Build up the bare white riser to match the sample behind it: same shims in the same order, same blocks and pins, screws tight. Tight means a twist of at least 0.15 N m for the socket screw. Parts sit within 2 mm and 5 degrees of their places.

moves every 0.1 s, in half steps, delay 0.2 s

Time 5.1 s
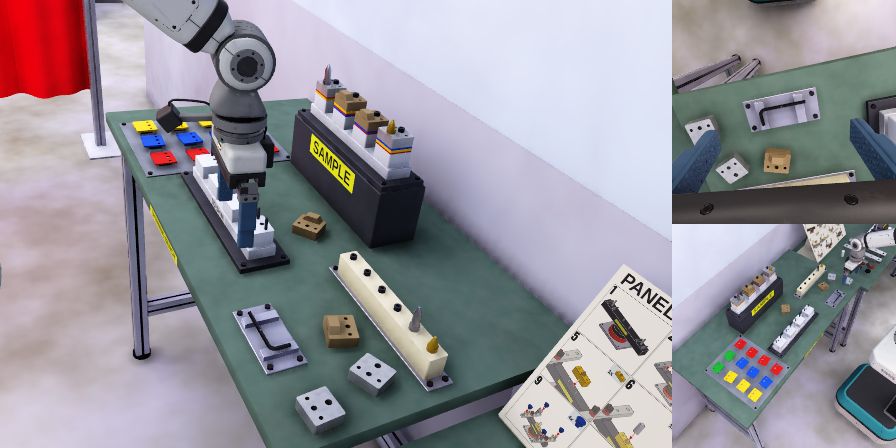C532 R481622434500600500465500594110e403516412

hold
B500500505
B500500517
B500500536
R499500503 B500500555
B500501572
B501502585
R499500503 B501502593
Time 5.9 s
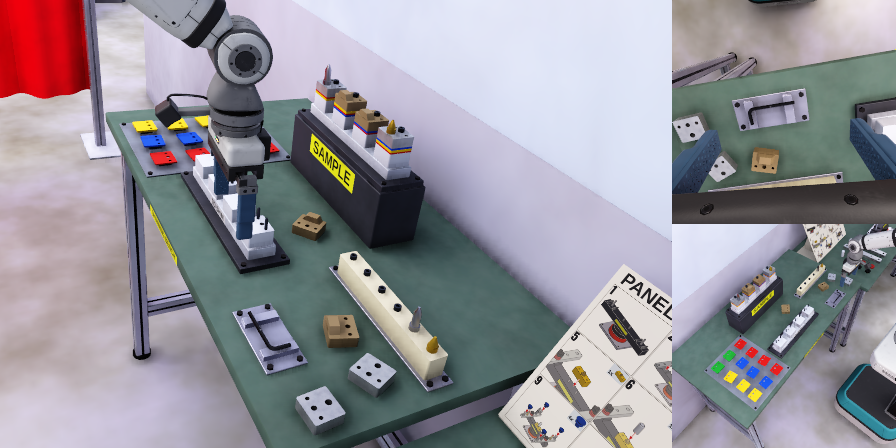C532 R478622440500600500460500592110e402516414

B501503595
B502505587
B502506575
B500505560
R499498494 B500507539
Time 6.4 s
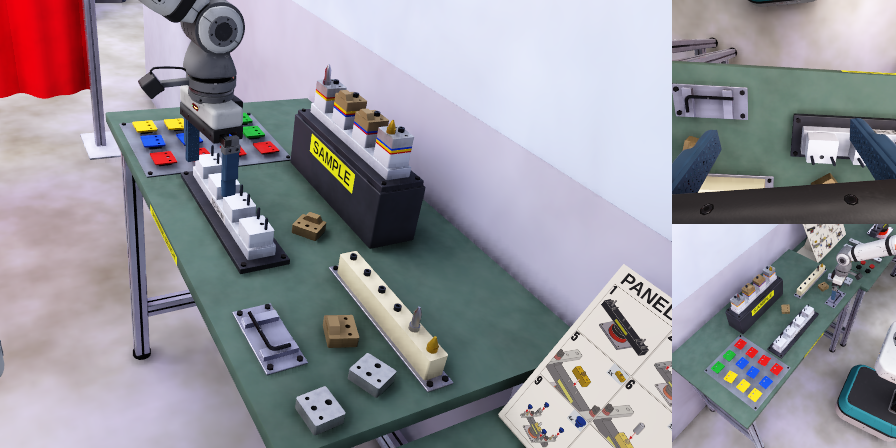C532 R466622466500600500440500580110e398516423

R502500499 B503509521
B508508516
B516509516
R502500499 B524509517
B532508517
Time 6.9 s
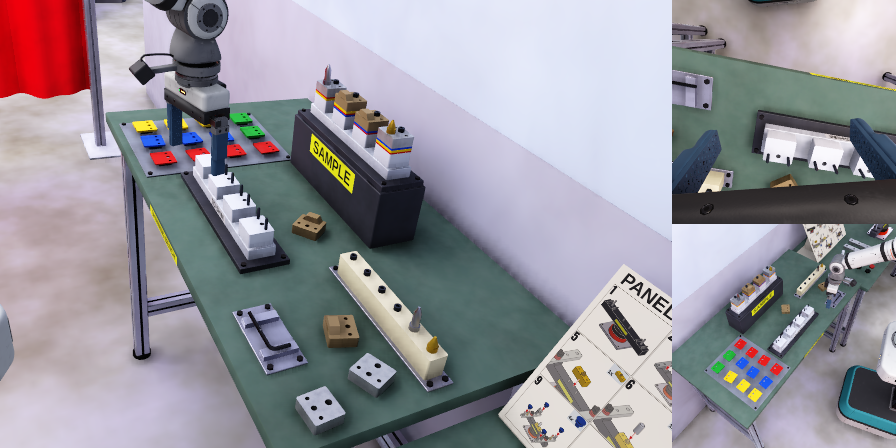C532 R459622478500600500431500572110e397516428

B539507518
B544507521
R499502503 B547507524
B548507527
B549507529
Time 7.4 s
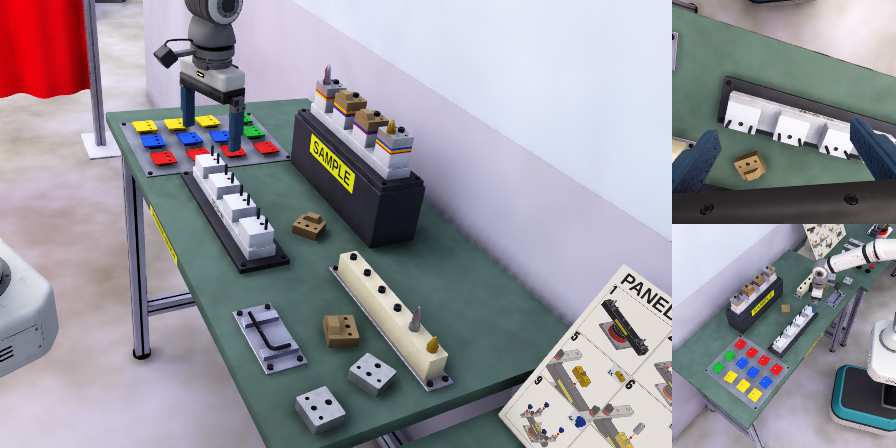C532 R463622501500600500424500565110e406516445

B547507529
B544507527
B540508523
B534508518
B528509512
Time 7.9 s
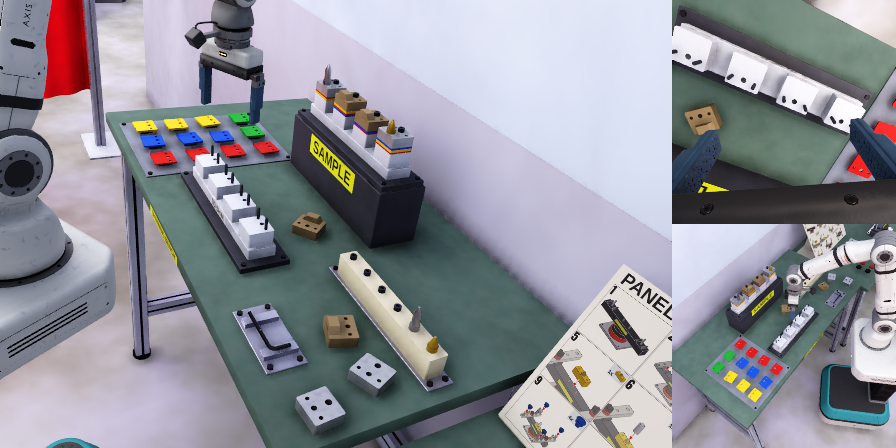C532 R466622531500600500416500554110e417516468

R501498497 B521510504
R501498497 B513510495
hold
hold
hold
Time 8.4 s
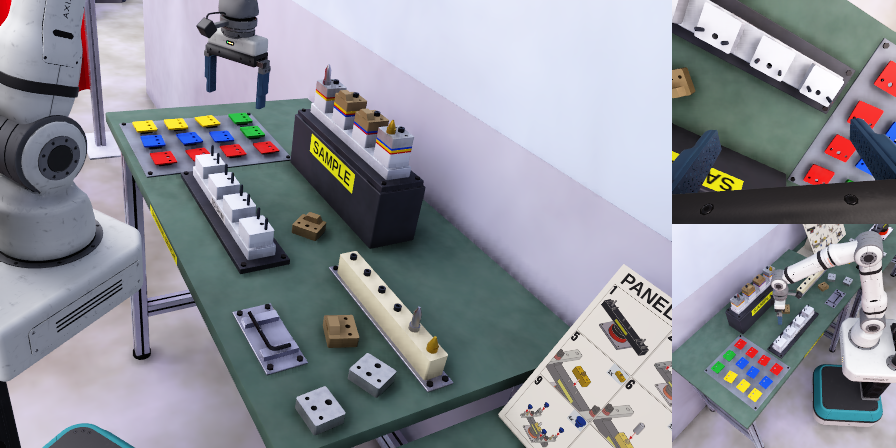C532 R466623547500600500413500549110e421516480

hold
hold
hold
hold
hold
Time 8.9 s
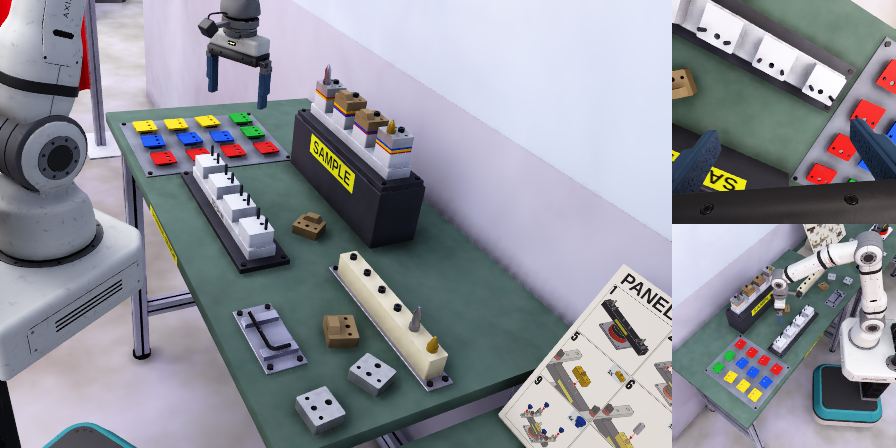C532 R467622546500600500413500549110e422516480

R494510510500504500460 B500500500
R483526524500508500460
R468546544500516500460
R459566564500524500460
R452578576500528500468
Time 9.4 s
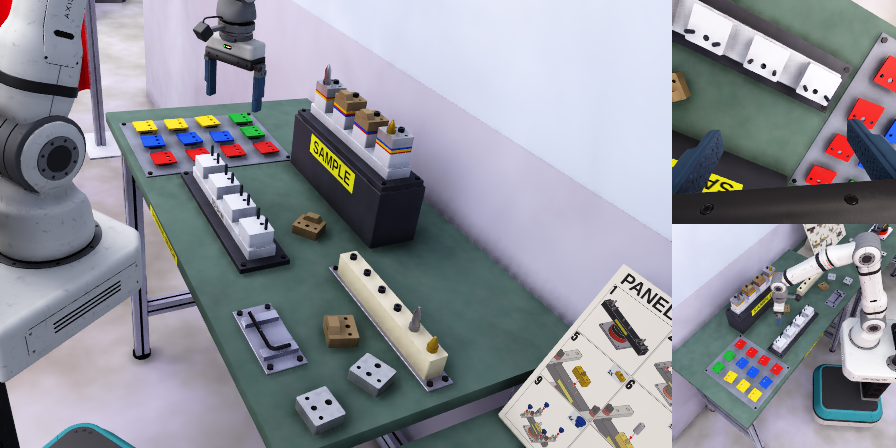C532 R464626549500600500415500553101e422517482

R448582578500528500500
R447584579502528499500
R448584578502528499500
R450584572503526501500
R456582565503524501500
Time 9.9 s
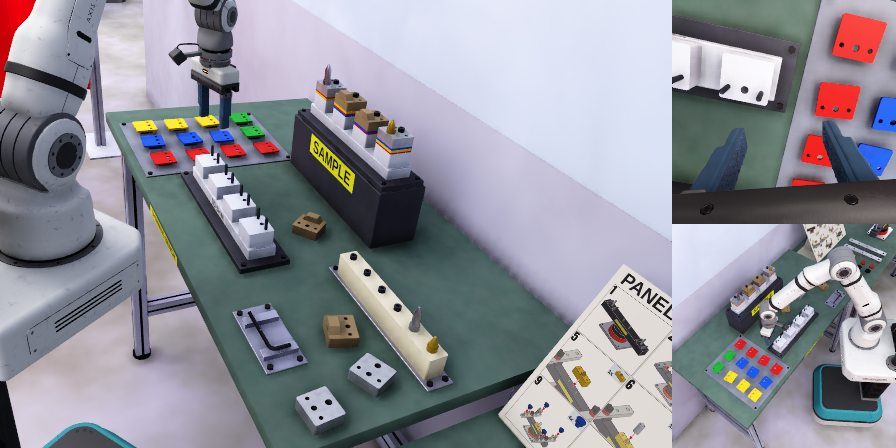C532 R451648570500600500432501573064e425527504

R468568549500518500500
R479552530500512500500
R491532513
R498516505503502501500
R500508500
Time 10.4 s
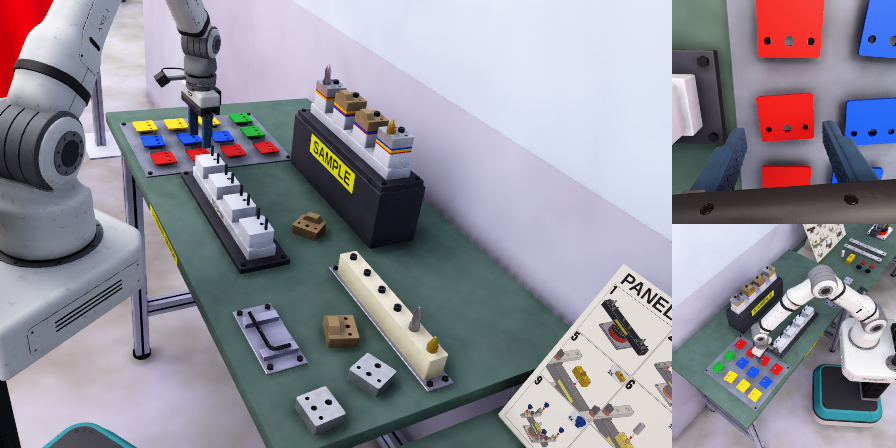C532 R442666584500600499446501584064e424540522

hold
hold
R500498500
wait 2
R500510500
R500522500
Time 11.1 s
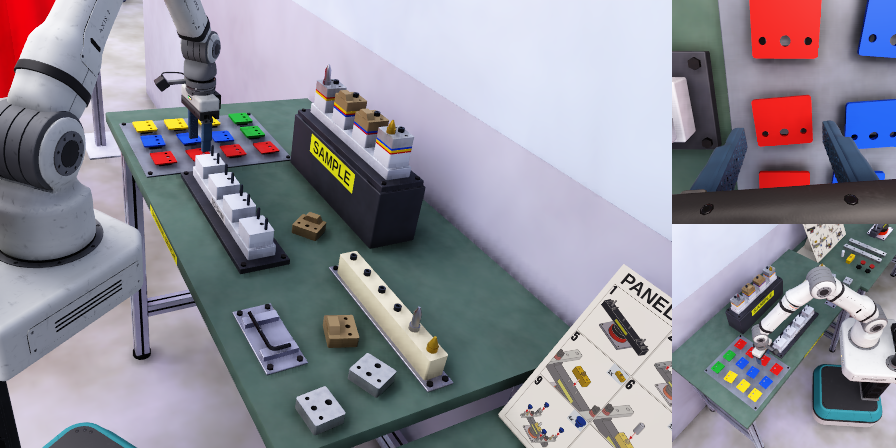C532 R442668584500600500446500584064e424541523

R500528500
R501526497
R501518497
R500510500
hold
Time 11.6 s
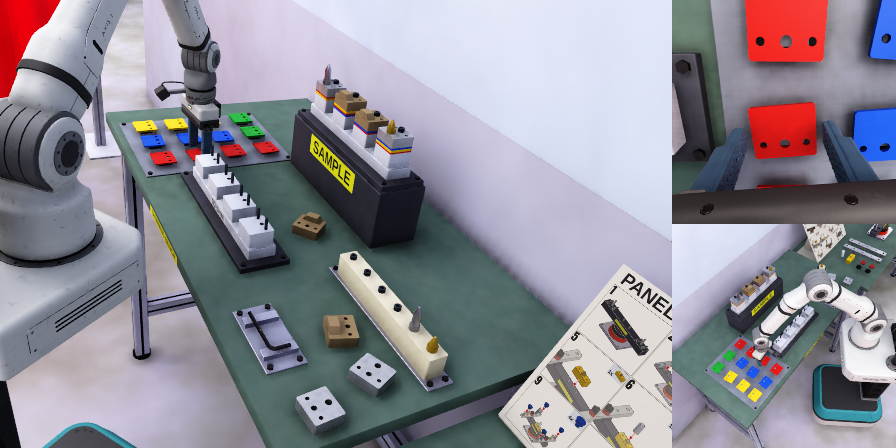C532 R442674584500600500446500584064e425544526

R500502500
hold
hold
R500498500500500500460
R500498500500500500460
R500500500500500500460
